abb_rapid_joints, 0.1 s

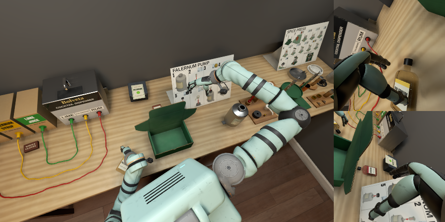R joints 88 109 -77 107 145 -67 -12, 427 -385 1149, 0 1 -100, 73 68 0, 81, tips 13 -10 103, 18 89 104, 3 90 105. L joints 19 -1 -41 127 37 -158 91, 356 70 933, 0 27 -96, -100 -1 0, 77, tips 13 6 104, 18 -84 106, 3 -84 105. Torso joints 288. Base. Camera 81 25 1797, 43 -28 -86, -49 -87 5
T_ROB_R: MoveAbsJ [88.0,108.9,-77.5,107.3,144.5,-67.3,-11.7], vmax, fine, tool0;
T_ROB_R: g_MoveTo 80.6;
T_ROB_R: Set_thumb [12.7,-10.4,103.3];
T_ROB_R: Set_index [17.8,89.1,104.2];
T_ROB_R: Set_middle [3.4,89.7,105.2];
T_ROB_L: MoveAbsJ [18.6,-1.4,-41.0,126.8,36.6,-157.9,90.8], vmax, fine, tool0;
T_ROB_L: g_MoveTo 77.1;
T_ROB_L: Set_thumb [13.0,5.5,104.2];
T_ROB_L: Set_index [17.8,-84.1,105.6];
T_ROB_L: Set_middle [3.5,-84.2,105.2];
Set_torso [287.6];
Set_base [0.0,0.0,0.0];

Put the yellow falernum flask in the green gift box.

T_ROB_R: Set_thumb [12.6,-10.3,103.3];
T_ROB_R: Set_index [17.8,89.0,104.3];
T_ROB_R: Set_middle [3.4,89.6,105.3];
T_ROB_L: MoveAbsJ [16.8,-3.6,-39.7,127.0,36.9,-162.8,99.7], vmax, fine, tool0;
T_ROB_L: g_MoveTo 76.3;
T_ROB_L: Set_thumb [12.9,5.2,104.3];
T_ROB_L: Set_index [17.8,-84.5,105.7];
T_ROB_L: Set_middle [3.4,-84.5,105.3];
